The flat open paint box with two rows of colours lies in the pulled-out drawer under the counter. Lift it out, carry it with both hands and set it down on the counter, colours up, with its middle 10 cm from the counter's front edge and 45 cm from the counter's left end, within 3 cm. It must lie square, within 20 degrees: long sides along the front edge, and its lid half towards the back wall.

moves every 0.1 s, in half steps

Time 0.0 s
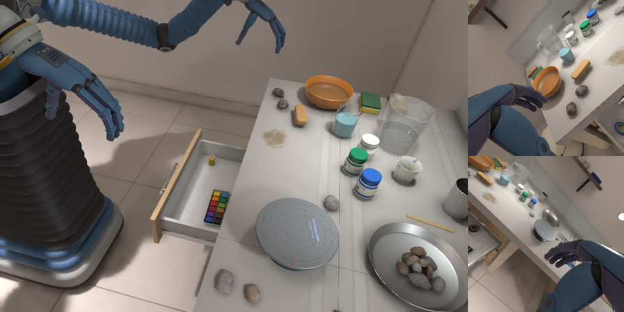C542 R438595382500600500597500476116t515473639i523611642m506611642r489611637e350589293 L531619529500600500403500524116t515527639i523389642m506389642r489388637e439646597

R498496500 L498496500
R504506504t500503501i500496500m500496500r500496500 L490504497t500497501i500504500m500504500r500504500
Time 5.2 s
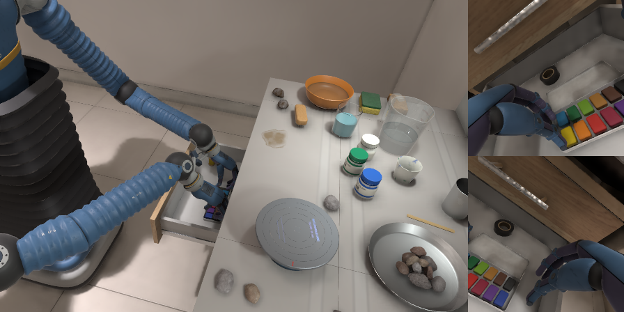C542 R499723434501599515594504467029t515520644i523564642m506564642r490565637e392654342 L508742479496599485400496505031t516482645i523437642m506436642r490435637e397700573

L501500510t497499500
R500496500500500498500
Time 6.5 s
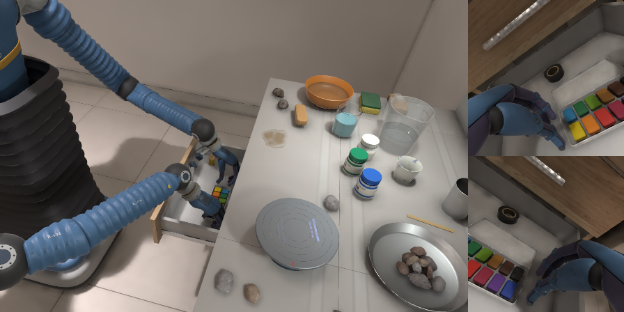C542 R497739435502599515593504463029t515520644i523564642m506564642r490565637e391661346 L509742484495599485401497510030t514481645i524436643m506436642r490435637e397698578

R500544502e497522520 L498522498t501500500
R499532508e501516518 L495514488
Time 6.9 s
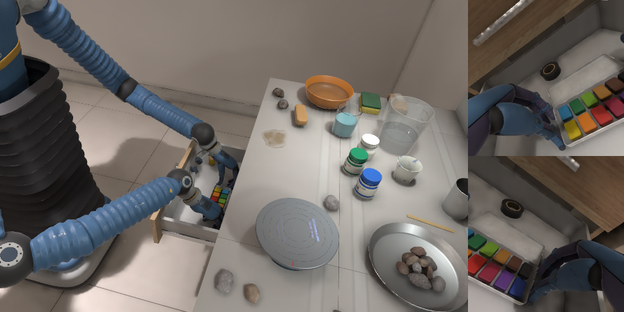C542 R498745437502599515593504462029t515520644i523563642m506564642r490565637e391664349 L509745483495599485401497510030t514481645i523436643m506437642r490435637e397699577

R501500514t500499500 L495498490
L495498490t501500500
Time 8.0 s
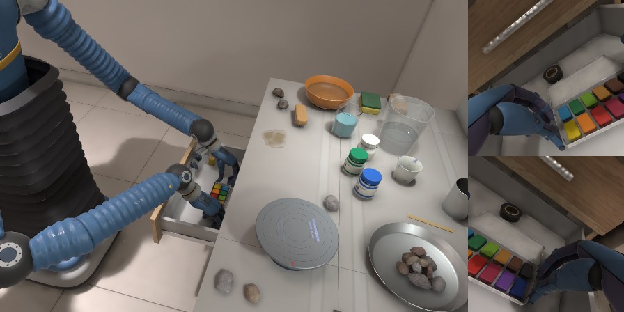C542 R497739437503599514592503462029t514520644i522564643m506564642r490565637e391663348 L508739482495599486400497509030t514481644i523436642m506435643r490435637e398698578

R487434509i503501500e507478484 L483436489i502501500
R487438509e507476484 L483440489t503501500
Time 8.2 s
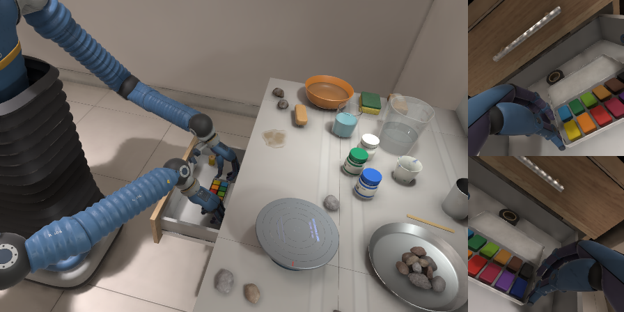C542 R496733437503599515592503462029t514520644i522564642m506564642r490565637e391661346 L507733482496599486400497509030t514481644i523436642m506436642r490435637e398697579

R487450509e505484490 L485450487
R491468509e504492496 L489470487i502501500
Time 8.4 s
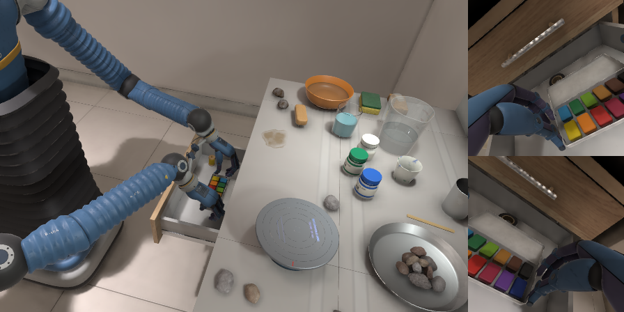C542 R495728437503599514592503462030t515519644i523564642m506564642r490565637e391658344 L506728482496599486400497509030t514481644i523436642m506436642r490435637e399696580

Lt504501500
hold
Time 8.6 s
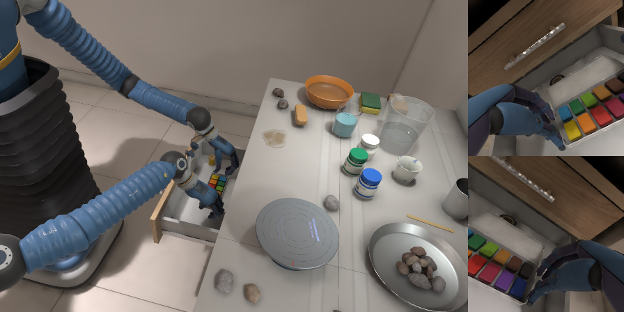C542 R494727437503599514592503462030t515519644i523564642m506564642r490565637e391658343 L505727482496599486400497509030t515481644i523436642m506436642r490435637e399696580

L495494490i502501500
R497490512t503497500 L493490490
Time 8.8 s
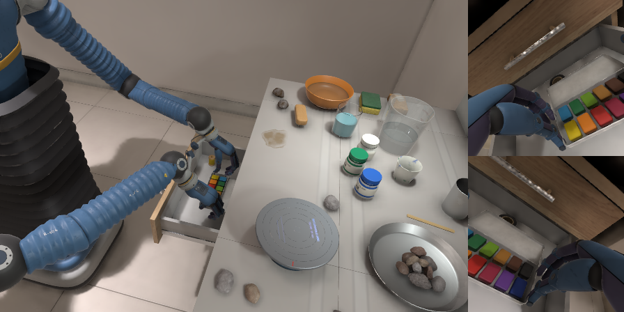C542 R494727437502599514592503462030t515519644i523564642m506564642r490565637e391658343 L505727482495599486400497509030t515481644i523436642m506436642r490435637e399696580

R493472510 L489474487i502501500
R488450507 L483454485
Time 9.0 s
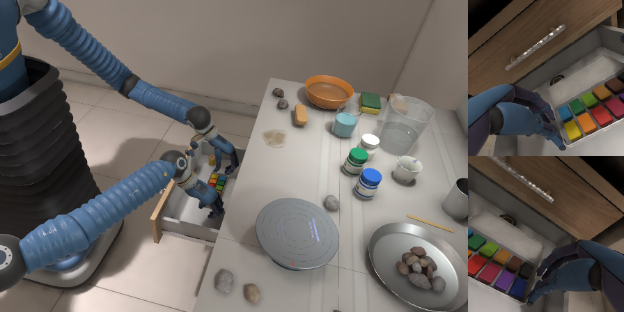C542 R494725437502599514592503462030t515519645i523564642m506564642r490565637e391657343 L505725482495599486400497509030t515481644i523436642m506436642r490435637e400696580

R484432507 L479432483
R480420505e503472480 L475420482
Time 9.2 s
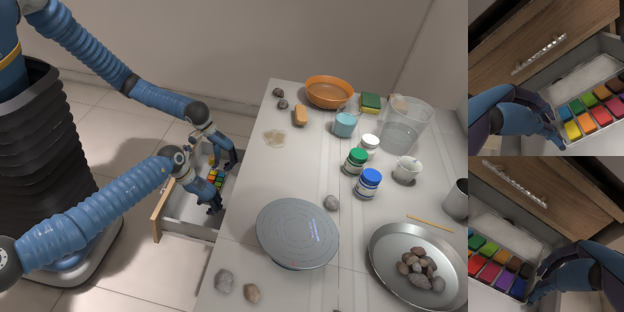C542 R492719436502599514592503462030t515519645i523564642m506564642r490565637e391656341 L503719482496599486400497509030t515481644i523436642m506436642r490435637e401696580

R476404504e506462476 L471406482
R474392504e506460476 L469396482t503500500
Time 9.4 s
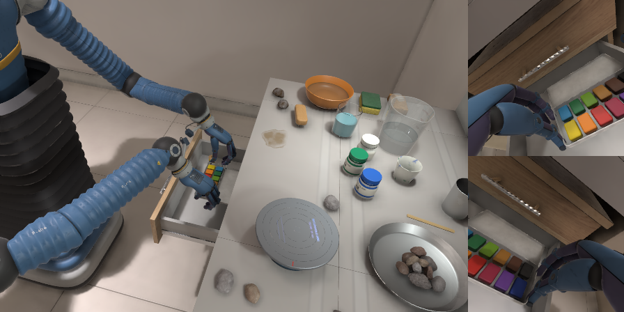C542 R490710435503599514592503462030t515519645i523564642m506564643r490565637e391651338 L501710481496599486400497509030t515481644i523436642m506436642r490435637e402694580

R472388504e508460476 L469390480
R474388502502496500500e509460479 L469388480
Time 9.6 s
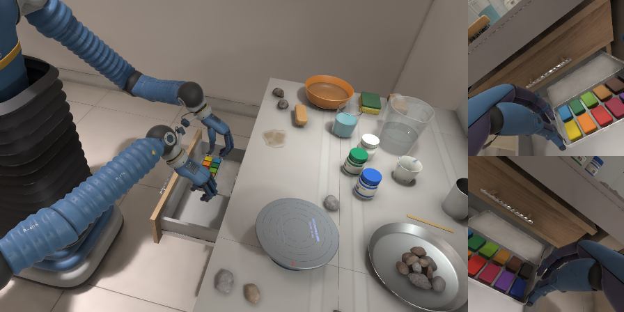C542 R487699435503599514592503461030t515519645i523564642m506564643r490565637e391647335 L498698480496599486400497509030t515481644i523436642m506436642r490435637e405692580

R478388501e509458483 L473388478
R482386501t503497500e511456485 L477386478
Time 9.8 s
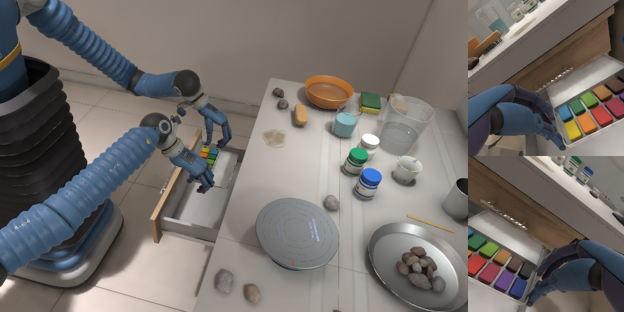C542 R485688434503599514592503462030t515519645i523564642m506564643r490565637e392642332 L496687479496599486400497509030t515481644i523436642m506436642r490435637e410690578

R486384501e515452489 L481386479
R488388501e517454491 L485390477t502500500i502500499
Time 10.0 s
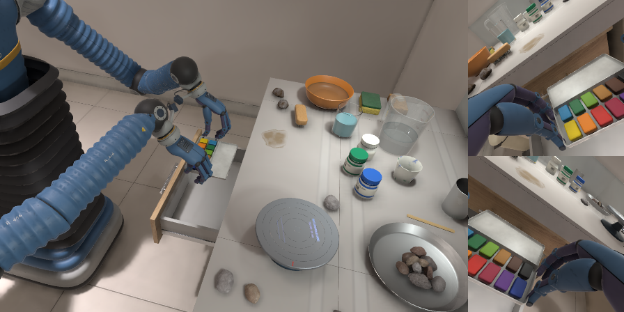C542 R483676433503599515592503462030t515519645i523564642m506564643r490565637e393637330 L494676478496599486400497509030t515481644i523436642m506436642r490435637e415687576

R496386498e518452493 L492386475498500502500
R502388496t502497499e520452495 L496388474
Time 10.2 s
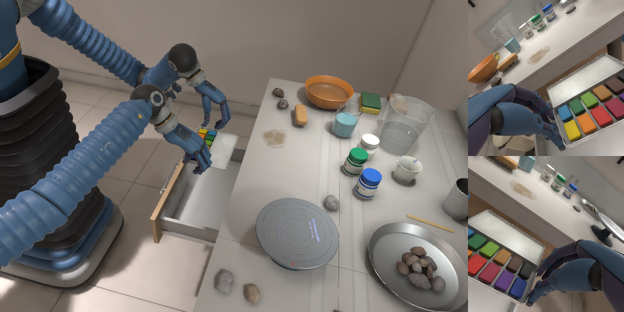C542 R483665431503599515592503462030t515519645i523564642m506564642r490565637e394632329 L494665477496599486400497508030t514481644i523436642m506436642r490435637e421684572

R516390493i502502501e522452499 L512392471t503501500
R535400490e526454506 L532400468498504500500i501501500
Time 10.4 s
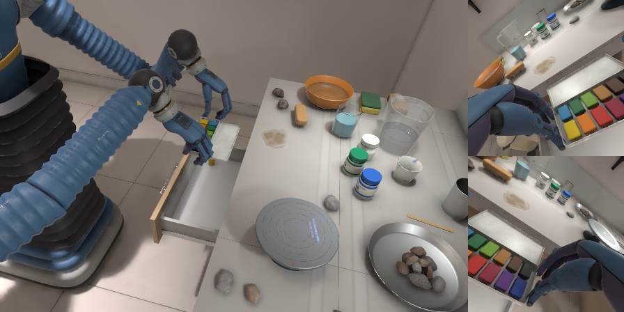C542 R485654429503599515592503462030t515519644i523564642m506564643r490565637e396626328 L495654475495599486400497508030t514481644i523436642m506436642r490435637e428679567

R561422484e527462514 L558422464
R583448481e529472520 L579450459
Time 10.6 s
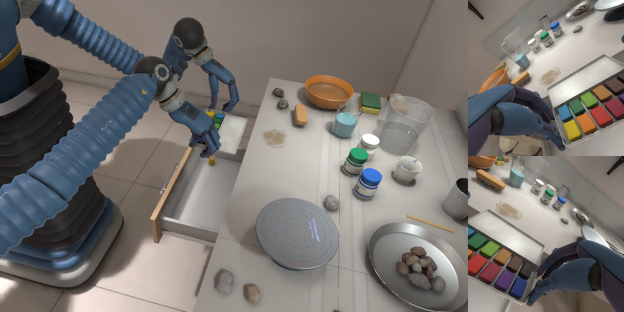C542 R491646427502599515592503462029t515520644i523564642m506564642r490565637e399622329 L501645472495599486400497508030t514481644i523436642m506436642r490435637e435673562

R597472480e530482526 L593474458t504501500
R601490481t503495500e532492532 L597492460i502501501
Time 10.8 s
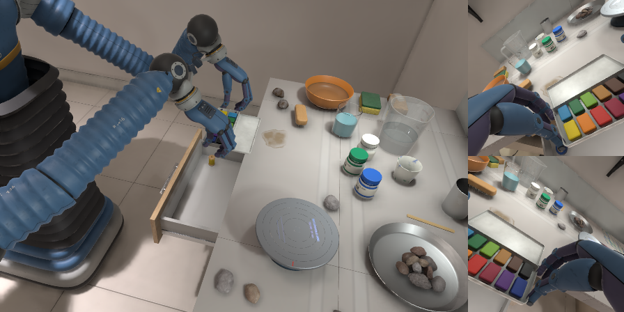C542 R501643423502599515592504462029t515520644i523564642m506564643r490565637e402619331 L512643468495599486400496508030t514481644i523436642m506436642r490435637e440668557

R603498483e534496536 L599500460
R601498483i503501501e535494540 L599500462
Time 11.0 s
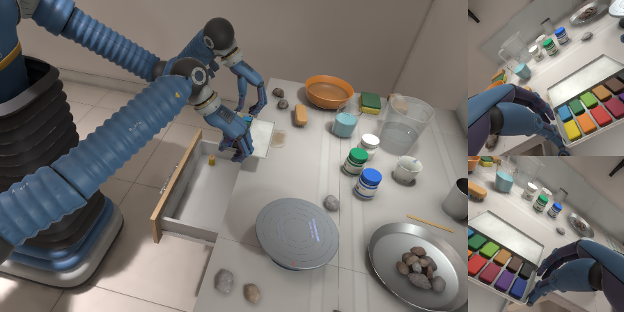C542 R512643420502599515592504462030t515519645i523564642m506564643r490565637e405618334 L523643465494599486400496509030t514481644i523436643m506436642r490435637e443665553

R595504484e533498542 L593504462i502501500
R587512488e531502542 L582512465
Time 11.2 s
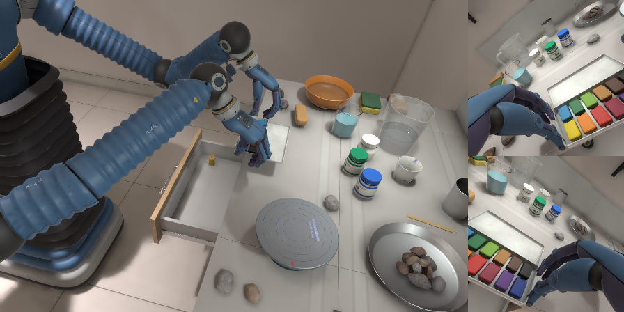C542 R523644417501599515592504462030t515518645i523563643m506564643r490565637e408617338 L533644462494599486400496509030t514481644i523436643m506436642r490435637e446661549

R565528494 L560528470
R540542501t502497499i502502500 L538544476
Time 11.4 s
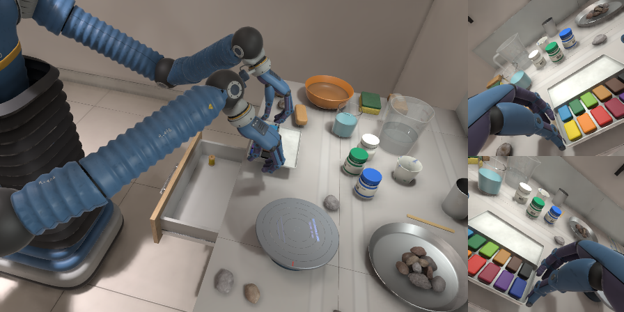C542 R530647415501599515592504462030t515518645i523563643m506564643r490565637e411617341 L541647460494599486400496509030t515481644i523436643m506436642r490435637e448659546

R518542505 L515544483t504501500
R505536510 L501538488i502501499
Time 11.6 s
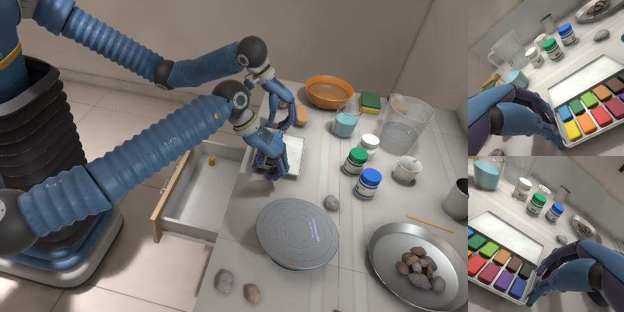C542 R533653414502599515592504462030t515519644i523564642m506564643r490565637e411620342 L544653459495599486400496509030t515481644i523436643m506436642r490435637e447660545

R499524514 L495524490
R499514514 L495514490
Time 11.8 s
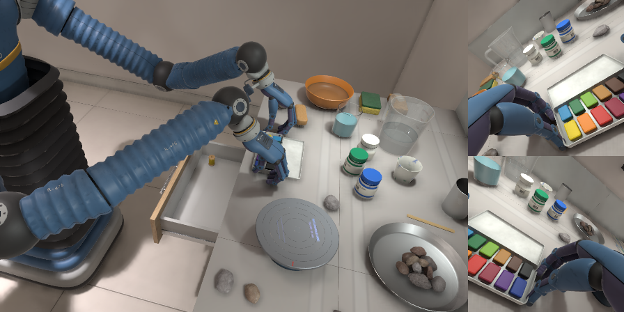C542 R533656414502599515592504462030t515519644i523564642m506564643r490565637e410622342 L544656459495599486400496509030t515481644i523436642m506436642r490435637e446662546

L495506490i502501500
Lm500499500
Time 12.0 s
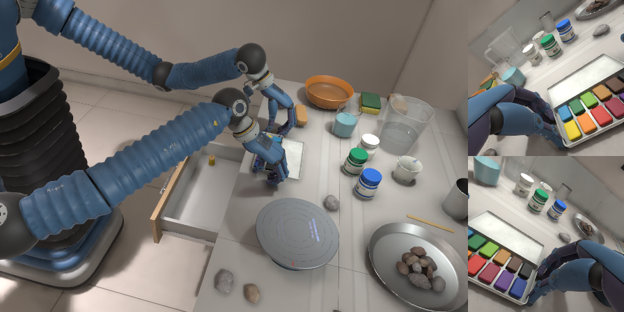C542 R533656414503599515592503462030t515519644i523564642m506564643r490565637e410622342 L544656459496599486400497509030t515481644i523436642m506437642r490435637e446662546

L495502490
Lm500499501
R497502512t502494499i502504501m500501500r500502500 L495502492t504503500i502498500m500497501r500498500
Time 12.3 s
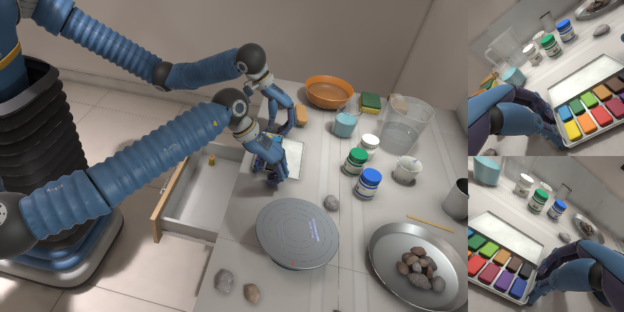C542 R533656414503599515592503462030t515519644i523564642m506564643r490565637e410622342 L544656459496599485400497508030t515482644i523437642m506437641r490435637e446662546

R496500504t502490499i502508501m500505500r500505500 L496498500t504507500i502494500m500492501r500494500
R494494494t502485499i502513501m500508500r500508500 L499494510t504512499i502489500m500487501r500491500
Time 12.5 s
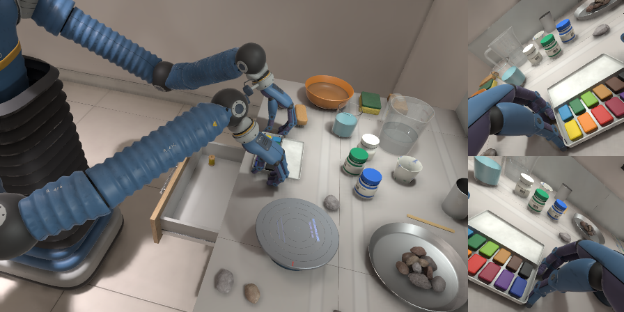C542 R533656413503599515593503463037t515515644i524568642m506567642r490568637e410622342 L544656460496599485400497509036t516484645i524434642m506433641r490431637e446662546

R493484488t502481497i502516500m500510499r500510500e497492492 L501486514t503517499i502484501m500483501r500490500
R493472488500498500500t502481497i499512500m500512500r500511500 L501474514t501518497i500486500m500482500r500490500
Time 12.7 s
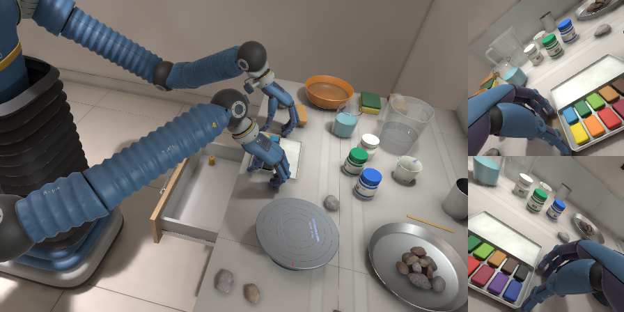C542 R532655412502599515593503463058t517503643i525579642m506574642r490575638e409621341 L544655461495599485400497509059t519496644i526423642m506421642r490424638e446662547

R495456490t499489498i498507500m500511500r500511500 L499456510t498512498i498490500r500490500
R494442494t498497499m500508500r500508500 L497442508t497504499m500497500r500493500
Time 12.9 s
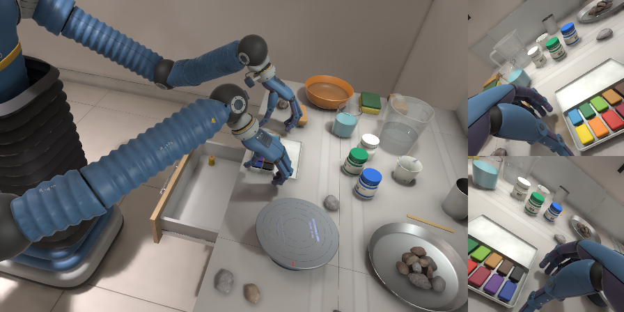C542 R532650411503599515593503464072t517495642i524583643m506582642r490582638e409619340 L544650462495599485400497509074t517504642i524416642m506413642r490418638e447661547

R484426499 L485428509t497499500i498499500m500502500r500496500e520468501
R470420502t499503501m500501500 L473420512
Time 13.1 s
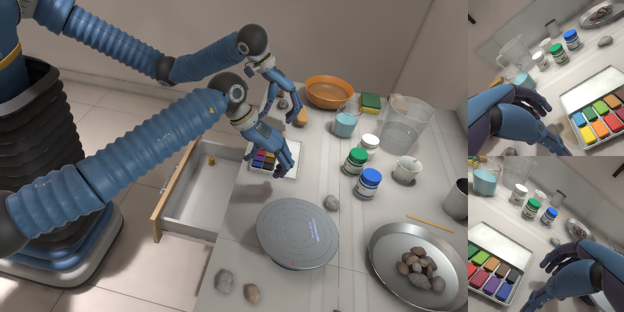C542 R530642411502599515593503464071t515498642i523584643m506584642r490585638e409616339 L543642463495599485400497509072t515502642i523416642m506415642r490416638e449657548

R456426505e495472484 L459426515
R449440509e491478481 L453438515
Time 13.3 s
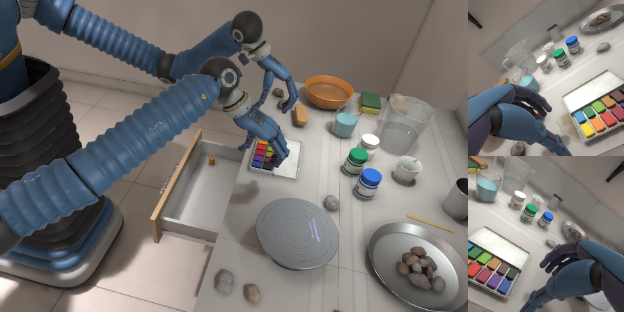C542 R525635412503599515593503463070t515499643i523584643m506584642r490585638e408613337 L538635465496599485400497509071t515502642i523416642m506416642r490416638e450655549

R455456507 L457454513
R466464506 L467466512
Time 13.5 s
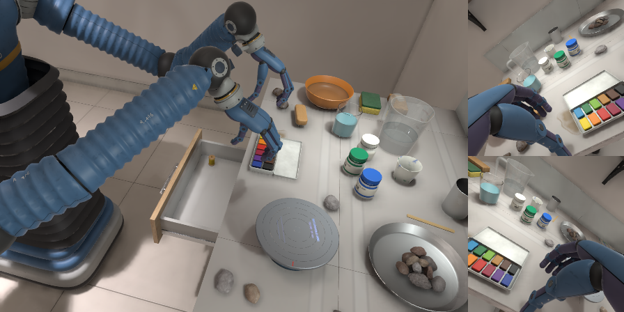C542 R521631412503599515593503463070t515499643i523584643m506584642r490585638e407611335 L534631466496599485400497509071t515502642i523416642m506416642r490416638e450655550

R480480503 L482480507
hold
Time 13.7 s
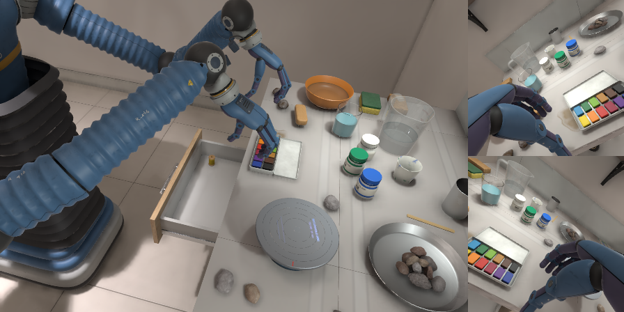C542 R519630413503599515593503463070t515499643i523584643m506584642r490585638e406611334 L533629467496599485400497509071t515502642i523416642m506416642r490416638e450655551

hold
hold
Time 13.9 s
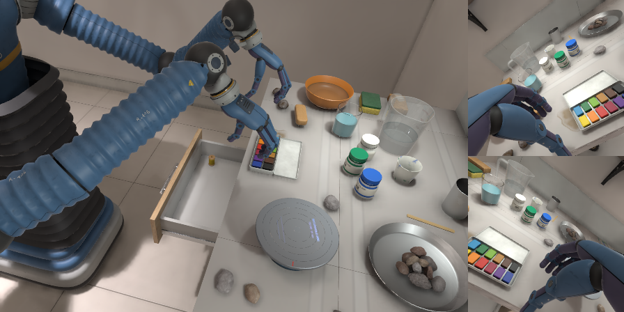C542 R520630412502599515593503464070t515499643i523584643m506584642r490585638e406611334 L533630467495599485400497509071t515502642i523416642m506416642r490416638e450654551

hold
hold
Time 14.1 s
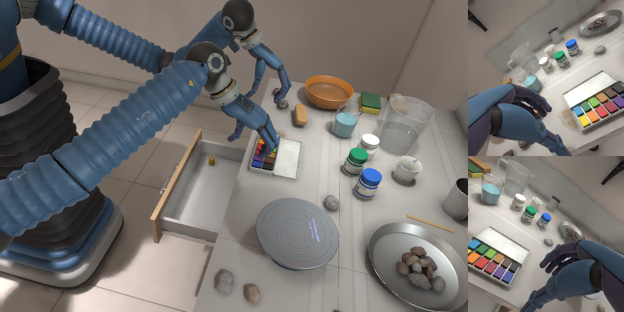C542 R520630412502599515593503464070t515499643i523584643m506584642r490585638e406610334 L533630467495599485400497509071t515502642i523416642m506416642r490416638e450654551

hold
hold
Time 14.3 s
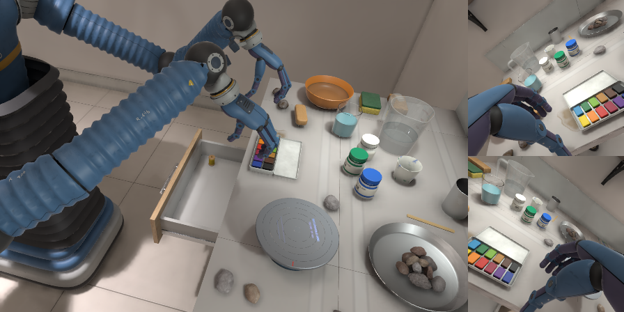C542 R520630412502599515593503464070t515499643i523584643m506584642r490585638e406610334 L533630467495599485400497509071t515502642i523416642m506416642r490416638e450654551

hold
hold
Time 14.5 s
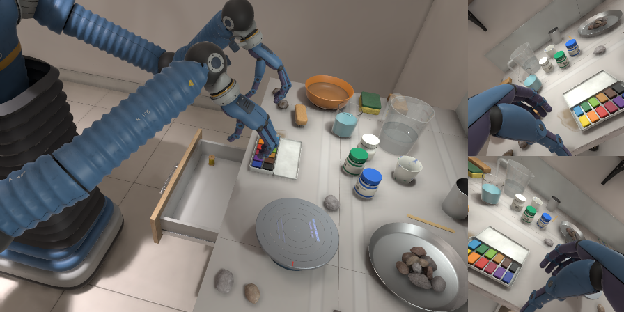C542 R520630412502599515593503464070t515499643i523584643m506584642r490585638e406610334 L533630467495599485400497509071t515502642i523416642m506416642r490416638e450654551

done
